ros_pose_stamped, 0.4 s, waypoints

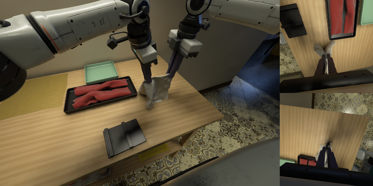R 482 -300 143, 8 9 -99, -100 -2 -8, 10. L 484 -188 142, 8 -23 -97, 100 2 8, 10. Base. Head -20 46. Camera 146 -28 436, 66 -24 -72, -34 -94 0
right_pose: {position: {x: 0.4822, y: -0.3001, z: 0.1426}, orientation: {x: -0.713, y: 0.699, z: 0.003, w: 0.058}}
right_gripper: {position: 0.0101}
left_pose: {position: {x: 0.4837, y: -0.1879, z: 0.1420}, orientation: {x: 0.699, y: 0.704, z: -0.054, w: 0.111}}
left_gripper: {position: 0.0100}
base: {forward: 0.0000, left: 0.0000, turn_left: 0.000}
head: {pan: -0.349, tilt: 0.798}

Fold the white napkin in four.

right_pose: {position: {x: 0.4936, y: -0.2784, z: 0.1733}, orientation: {x: -0.712, y: 0.698, z: -0.011, w: 0.079}}
right_gripper: {position: 0.0058}
left_pose: {position: {x: 0.4936, y: -0.1663, z: 0.1723}, orientation: {x: 0.701, y: 0.703, z: -0.036, w: 0.119}}
left_gripper: {position: 0.0060}
